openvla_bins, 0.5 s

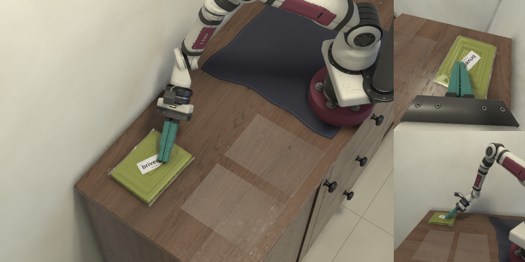R -80 61 1601, -22 96 15, -93 -26 27, 1. Camera 1415, -2 -53 -85

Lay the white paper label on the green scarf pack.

132 128 126 128 128 128 69
